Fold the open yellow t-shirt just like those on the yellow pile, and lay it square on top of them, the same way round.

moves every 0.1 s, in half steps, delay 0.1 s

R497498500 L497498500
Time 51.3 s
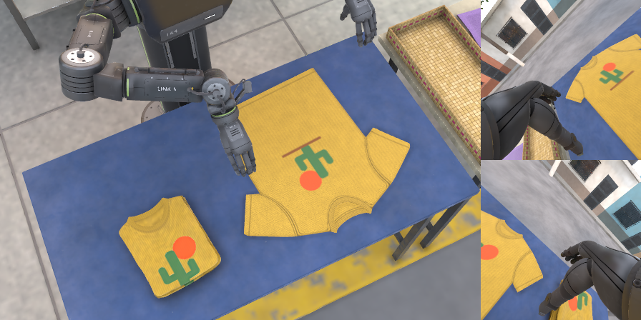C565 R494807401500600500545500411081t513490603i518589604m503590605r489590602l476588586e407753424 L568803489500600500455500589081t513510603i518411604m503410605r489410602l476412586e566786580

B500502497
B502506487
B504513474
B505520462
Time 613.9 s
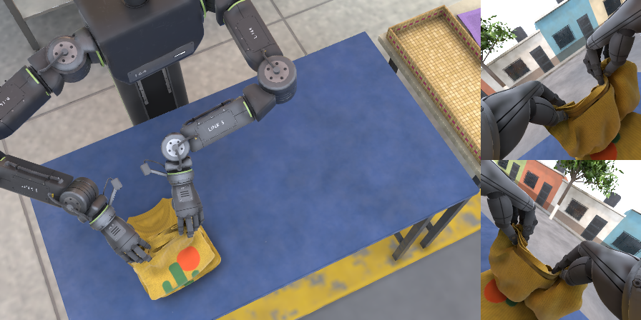C565 R433825348535593488561467428000t506546600i519542605m504565604r489555602l476550592e334783399 L456825361494593463468533589006t512462604i520450608m504439603r490451603l477451592e516784438

R477536545504498504500 L478538544504502501500
R481532538 L483532537504500501500
R484526530 L484524530
R491516520 L491514520503500500500
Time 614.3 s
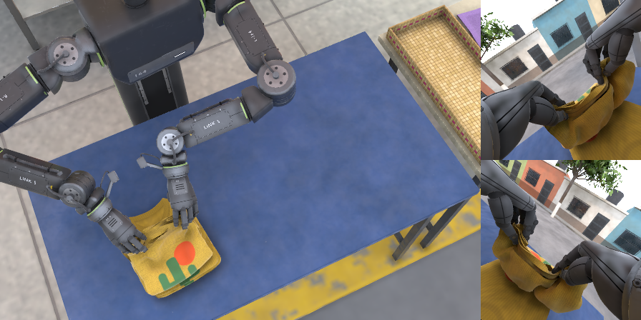C565 R429832356534594490562470428000t506546600i519542605m504565604r489555602l476550592e331783403 L452832368493593465469531590006t512462604i520450608m504439603r490451603l477451592e515788439

hold
R500500506
hold
hold
R499500507 L500502506
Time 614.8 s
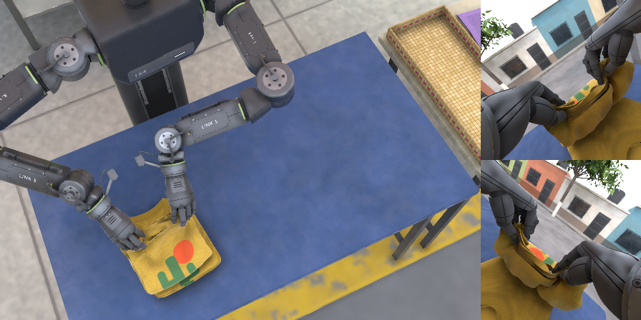C565 R428834358533594490563470428000t506546600i519542605m504565604r489555602l476550592e330783404 L451834370493594466468530590006t512462604i520450608m504439603r490451603l477451592e515789439

R497506511501500501500 L499506510
R496512516 L496514516
R493518518 L493518518503502500500
R490524524501500504500 L491524523504502501500e494510500
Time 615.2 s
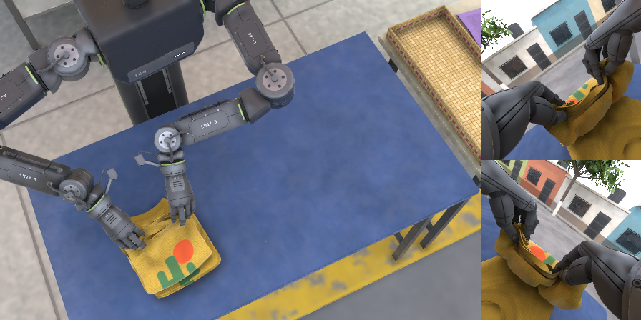C565 R427835359533594491563471428000t506546600i519542605m504565604r489555602l476550592e330782404 L450836372493594466469530590006t512462604i520450608m504439603r490451603l477451592e515790439

R487530527 L489528525e496512501
R487534527503498503500 L490534527504500501500e497516503
R487536527503498503500 L490538527504500501500e493520501
R489538525504498504500 L489538525504500501500
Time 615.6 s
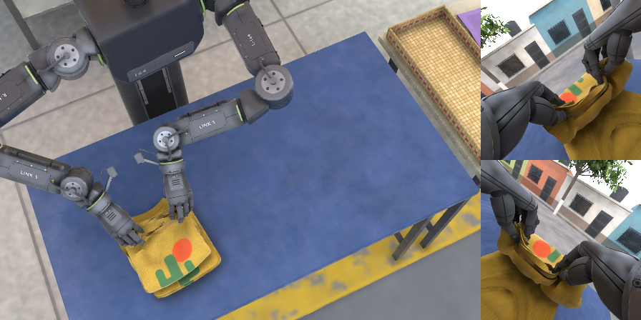C565 R425841363531595492563473428000t506546600i519542605m504565604r489555602l476550592e329782405 L448841376492595469469528591006t512462604i520450608m504439603r490451603l477451592e514792439

R489538525 L490538524504502501500
R491536523504500504500 L490534521504502501500
R493530518 L493530518504502501500
R494524514 L494524514
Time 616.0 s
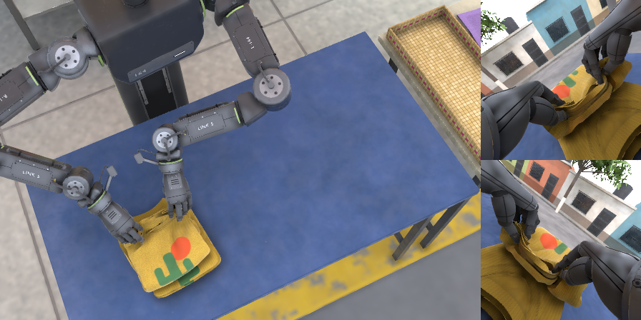C565 R423847367529595494564476427000t506546600i519542605m504565604r489555602l476550592e328783406 L446847379491595471469525592006t512462604i520450608m504439603r490451603l477451592e513796440

R496518510501500501500 L496518510
L499510507
R499504504 L500504503
hold
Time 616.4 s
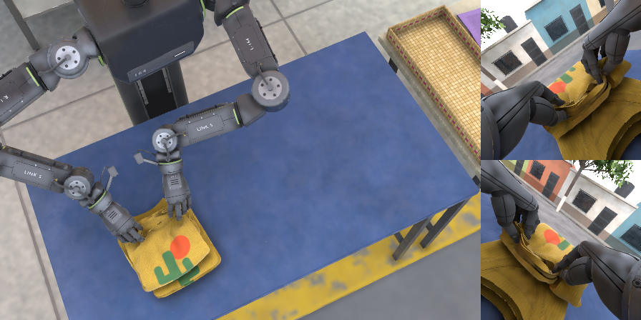C565 R423850368529596495564477427000t506546600i519542605m504565604r489555602l476549592e328784406 L445850381490595472469524592006t512462604i520450608m504439603r490451603l477451592e513798440

L501500501
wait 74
R503500503 L503500503503500500500
L506500503
R506500503501500501500
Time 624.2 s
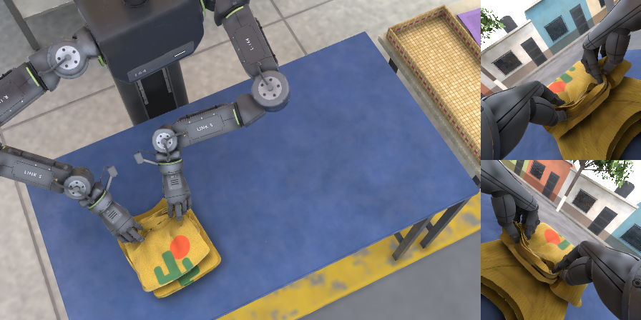C565 R423850368529596495564477427000t506546600i519542605m504565604r489555602l476549592e328784406 L445850381490596472469524592006t512462604i520450608m504439603r490451603l477451592e512799440

R507500504 L508500503
R508500506501498501500 L510500504
R510500504501498501500i495474484 L511500506501500501500
R510500504 L510500504
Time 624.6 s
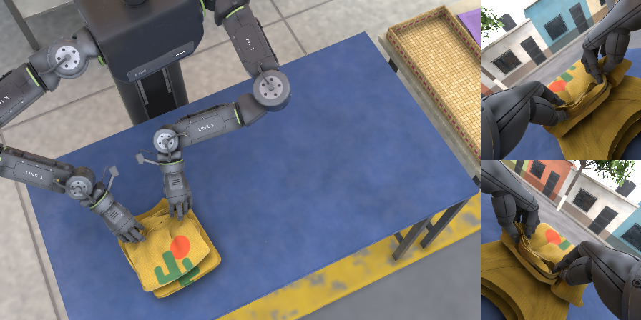C565 R424850368528596495565478427000t506546600i519542605m504565604r489555602l476549592e329784405 L446851381490596473469523592006t512462604i520450608m504439603r490451603l477451592e513799440

R507500504501500501500 L508500503
hold
hold
hold
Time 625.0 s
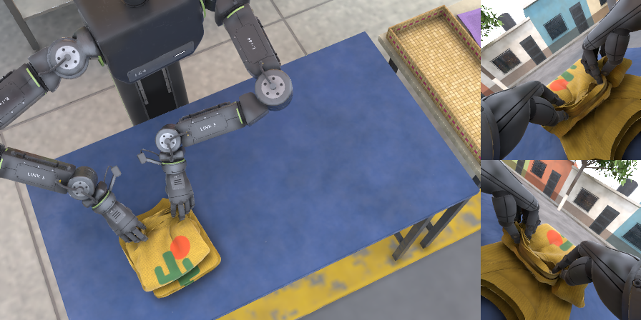C565 R425850369527596496565479427000t506546600i519542605m504565604r489555602l476549592e330785404 L447851381490596473469522592006t512462604i520450608m504439603r490451603l477451592e514799441

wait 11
L503498503
R500500503t511522485i496480489r501496498l500502500 L501498504t506468478i494529486m500501500r500499500l500497500
R500500506t507498499i499499498m500499500r500503499l499509501 L501500507t502492494i497509496m500498501r500491500l499491501
R499500507t506473505i500520501m500500501r500509500l500515500 Lt500518500i498489499m500496502r500489500l500486501
R497500508t506467505i499526501r500510500 L500500508503502500500t500525501i498488498r500486499l500489500
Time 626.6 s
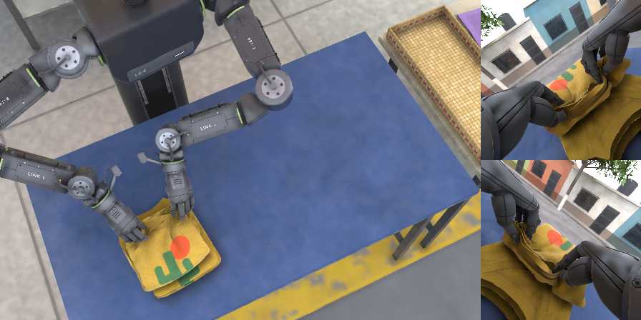C565 R425850369527596496565479427000t506545599i519543605m504565604r489558602l476555593e330785404 L447851382490596473469522592008t512463603i520449607m504437604r489446603l476445592e514799441

R496500510501500501500t507465504i499524499r500508500l501509499 L497500508t501526501i498483497m500498501l501491499
R496500510t502482500i498514497r500503500l501505499 L496500510t500516500i498486497l500494499
R496502510503500503500t500495500i499502499 L494502508503500500500t500504500i498490497r500498500e496494496
R496502510t499502500i500498500 L496502510i500499500l500498500
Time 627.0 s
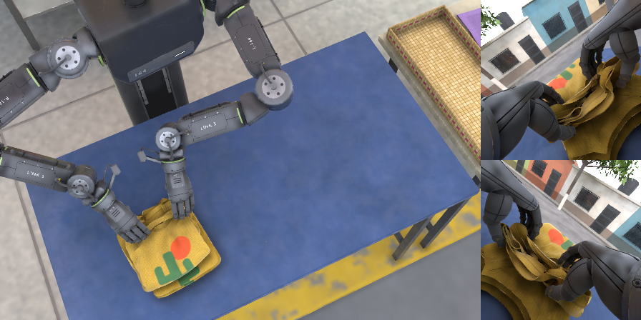C565 R424851370527596497565480427044t513510604i518569604m504565605r489566602l477567592e329785405 L447851383490596475470521593044t513489604i517432604m504435605r489435602l477433592e515799441

R497502511i500496501 L497500508504500501500i501504501
R497502511501498501500 L496500510t500497500i501501502r500502500l500502500
R496502513503498503500 L496500510t500493499i500502501m500502499r500504500l500504500
R494500514 L493502513501502501500t501488498i500504500m500503499l500504500
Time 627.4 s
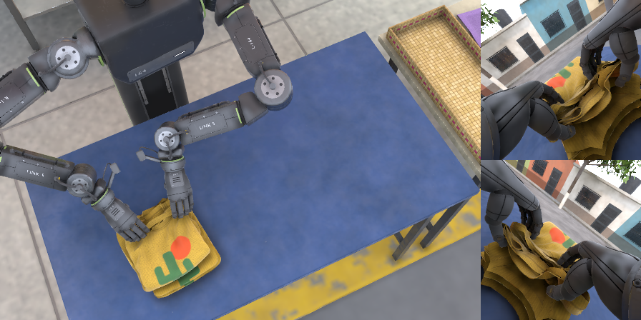C565 R423851371526597498566481427040t513513604i517566605m504565605r489566602l477567591e329784405 L446851384489597477469519593041t513487604i518432605m504435605r489435602l477433592e514798441

R493500516 L493500516r500503500
R491500517501500501500 L490500518503502500500t500495500m500502500r500503500l500503500
R490500518503500503500 L490500518503500500500t500500501m500502500r500503500l500503500
R489502520 L489502520t499502501r500503500l500503500e490494493
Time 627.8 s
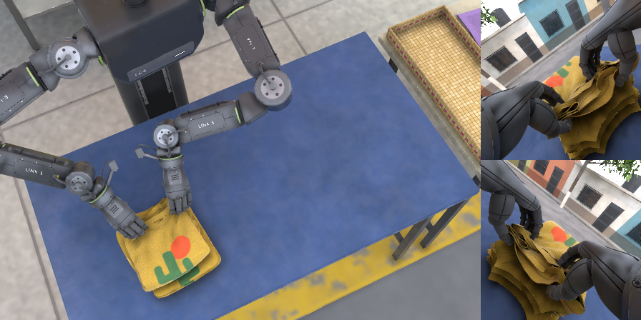C565 R422851374525597499566483427040t513513604i517565605m504565605r489566602l477567591e328784406 L444852386489597478470518594027t513477603i518436605m504438604r489439602l477438592e514799441

R487502521 L487502521501500501500m500502500r500503500l500503500e490484490
R486502523 L486502523t500502500e489472486
R486502523 L486500523e486466483
R489502523 L489502523e483466483
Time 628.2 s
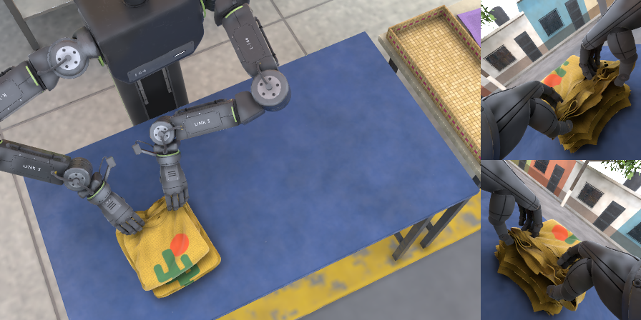C565 R420852377524597500566484427040t513513604i517565605m504565605r489566602l477567591e327782408 L442852389488597479470517594029t513479604i518436605m504440605r489442602l477441592e513797439

R489502523 L489500523r500501500e483464483
R489500523 L489500523m500500501e480462483
R489500523 L489500523t500501501e479466484
R490496524 L489496523e479460484
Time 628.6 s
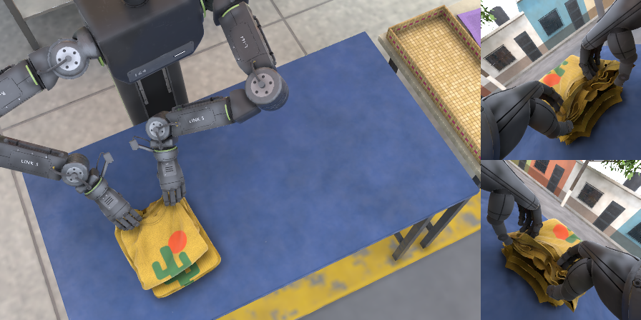C565 R417852380524597500566484427040t513513604i517565605m504565605r489566602l477567591e325781410 L440853393488597479470517594030t513480604i518436605m504439605r489443602l477441592e510791437

R489494523 L490494524t500505501i500500501m500497500r500493500l500493500e477462486
R490488521 L490488521503500500500t500506500i500498501m500495500r500491500l500491500e483464489
R491480520503498503500 L493482518504500501500l500493500e490468493
R494470514 L493468513504500501500i500499500e496470496
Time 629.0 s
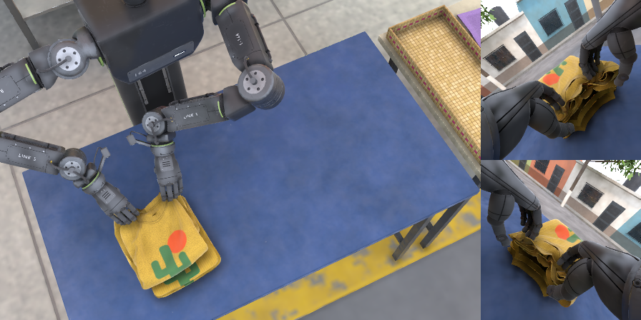C565 R416851384524597500566484427040t513513604i517565605m504565605r489566602l477567591e324779412 L438852396488597479470516594037t513485605i518435606m504436605r489436602l477434592e506784434

R496458510504498504500 L494458508504502501500e504466499
R499450501504500504500 L497448503506502500500t500501500e506466500
R500444494504500504500 L500444497507502501500e513470502
R504446490504498504500 L504446493e516478504
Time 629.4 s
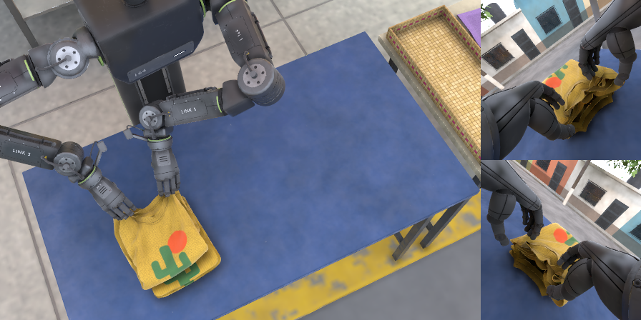C565 R415844385521598503567488427040t513513604i517565605m504565605r489566602l477567591e322775414 L437845397487598482471513595040t513486605i518435606m504434606r489434602l477433592e506779434

R507452490504498504500e497496506 L507452490506500503500e517480503
R506468494 L506468494
R504484499 L503484497
hold
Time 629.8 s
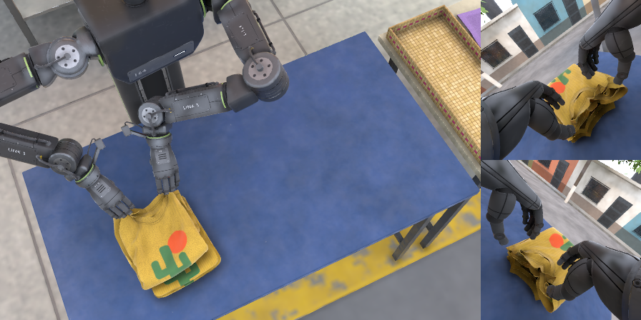C565 R415837383519598505568491427040t513513604i517565605m504565605r489566602l477567591e321774416 L438838396486598485471510595040t513487605i518435606m504434606r489434602l477433592e509775435

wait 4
L503498503
L504500504
hold
hold
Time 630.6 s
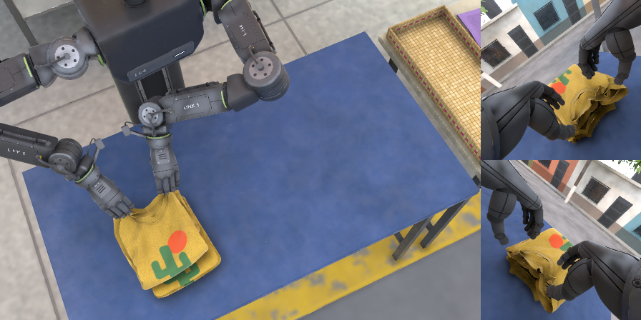C565 R415837383519598505568491427040t513513604i517565605m504565605r489566602l477567591e321774416 L438837396486598485471510595040t513487605i518435606m504434606r489434602l477433592e509775435

hold
R504498496501500501500 L504498496
R509496489503500503500 L509496486503500500500
R514496477503500506500 L514496475507500501500e506478503
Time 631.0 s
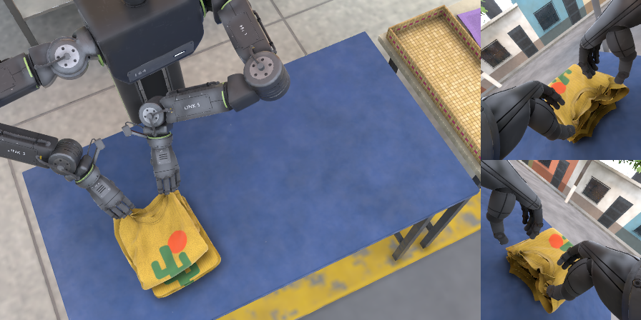C565 R416837382519598506568491427040t513513604i517565605m504565605r489566602l477567591e322774415 L439837395486598486471510595040t513487605i518435606m504434606r489434602l477433592e510775435

R519496465506500509500 L519496465510502501500e503466503
R524494454507500510500 L526494455514502503500e504466504
R529494444510500513500 L529494446514502503500e508480506
R533492439510500513500 L532492441516500504500
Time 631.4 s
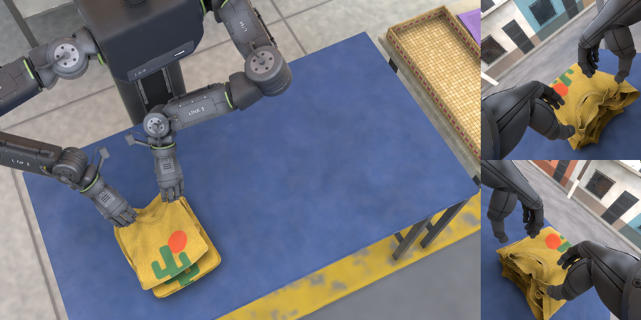C565 R419837376514599510568497427040t513513604i517565605m504565605r489566602l477567591e325777410 L442837389485599492471503596040t513487605i518435606m504434606r489434602l477433592e511771436

R534492438510498513500 L533492437516500504500e510508504
R534492438510498513500 L534492438516500504500e503512500
R533492437510500513500 L534492438516500504500
R533492437511500514500 L534494438517500503500
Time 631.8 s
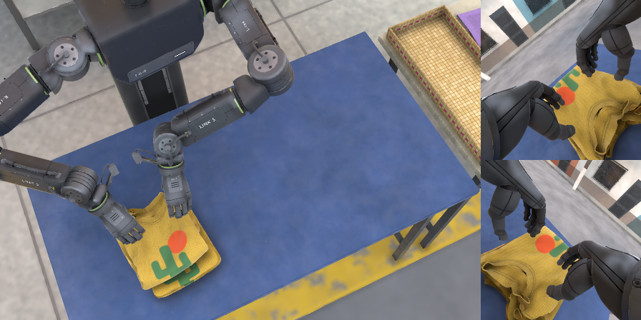C565 R424836365506598516569508428040t513513604i517565605m504565605r489566602l477567591e333783401 L447836378483598502472493596040t513487605i518435606m504434606r489434602l477433592e512771436

R533492437510500513500 L532494438517502503500
R530494445508498511500 L529494444514502503500e482524490
R527494454507500510500 L526494452511500503500e486534491
R521494465506500509500 L519496465508500503500e487532493
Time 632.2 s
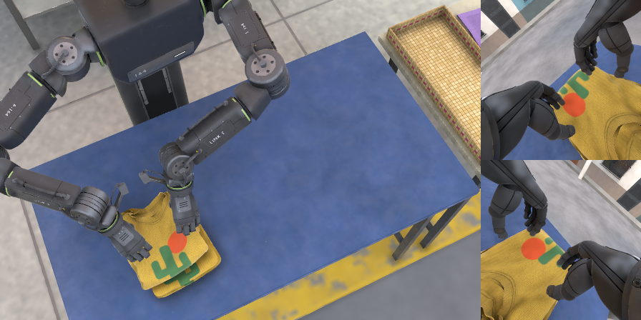C565 R429835354499597523568517429040t513513604i517565605m504565605r489566602l477567591e343787392 L452835367481597512473483595040t513487605i518435606m504434606r489434602l477433592e510773435

R514496475 L516496476e489526494
R509498486501500504500 L509498489503500500500e493520499
L504498496e494510497
Re506496497
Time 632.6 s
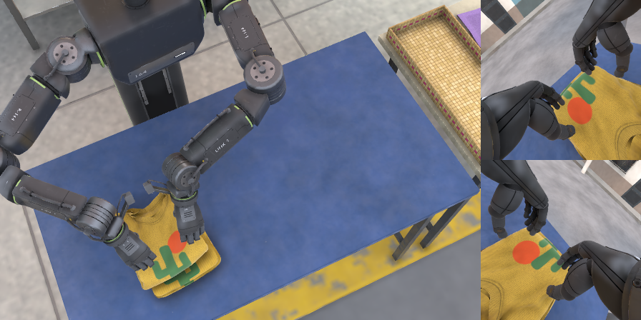C565 R431834349496597525568522430040t513513604i517565605m504565605r489566602l477567591e349789388 L454835363480597516473479594040t513487605i518435606m504434606r489434602l477433592e508777435

R500498503
hold
hold
hold
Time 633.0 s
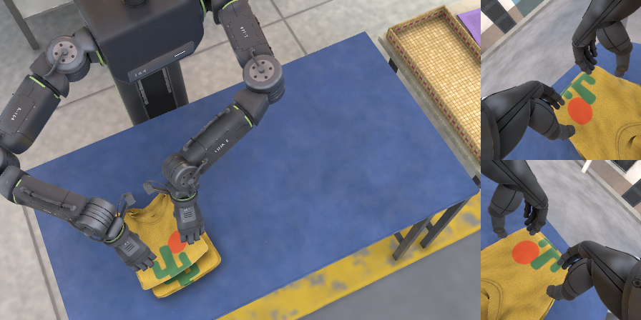C565 R431834349495597525567522429040t513513604i517565605m504565605r489566602l477567591e349788388 L454835363481597516473479594040t513487605i518435606m504434606r489434602l477433592e508777434

hold
R501498504
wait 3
R506498503 L504498504
R514498506500498500500 L513498507 B500498497
R524498510 L523498511500498500500 B500495494
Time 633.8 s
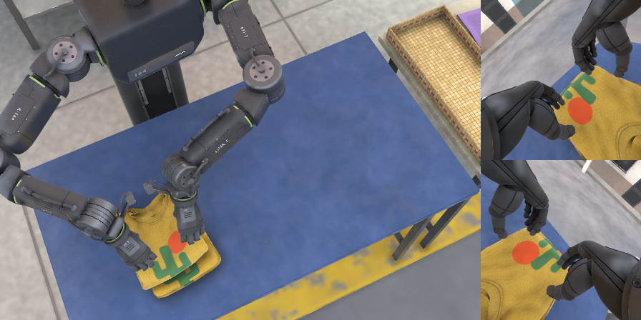C565 R431834350495597525567522429040t513513604i517565605m504565605r489566602l477567591e350788388 L455835363481597516473479594040t513487605i518435606m504434606r489434602l477433592e508777434

R532498513500496500500 L532498516500496500500 B500492491
R541498516500494500500 L541498522500494500500 B500489489
R554498520500494500500 L551498526500494500500 B501487487
R563498524499494499500 L559500529500492500500 B501486486
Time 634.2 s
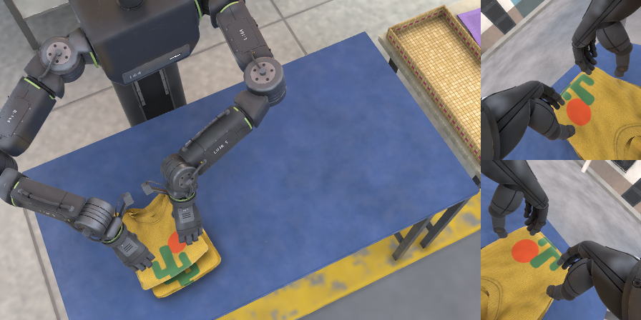C565 R430834349495597525567522429040t513513604i517565605m504565605r489566602l477567591e348789386 L453835363481597516473479594040t513487605i518435606m504434606r489434602l477433592e508777433

R572498525499492499500 L566500530500492500500 B500486484
R573498526499492499500 L569498533500492500500 B500485484
R572498527500492500500 L568496534500492500500 B500485484
R571498526500492500500 L566498533500492500500 B501486484
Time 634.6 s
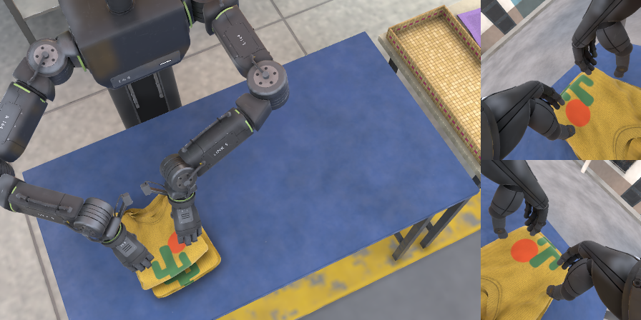C565 R430834349496597525567521429040t513513604i517565605m504565605r489566602l477567591e345791383 L453835362480597515473480594040t513487605i518435606m504434606r489434602l477433592e510777430

R568498523500492500500e555502479 L563500530 B501487485
R562498523 L558500527501494501500 B500488487
R552498519500494500500 L551498523 B500490489
R539498517 L538496521500496500500 B500492491
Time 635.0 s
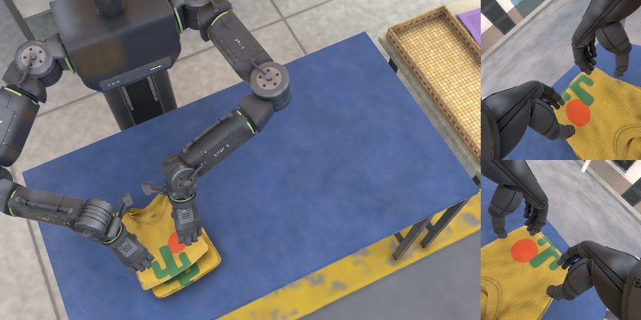C565 R430835349495597526567522429040t513513604i517565605m504565605r489566602l477567591e345792380 L453835362480597516474479594040t513487605i518435606m504434606r489434602l477433592e512777429

R530498513 L528498514500496500500 B500494494
L517500509
R508498506
hold
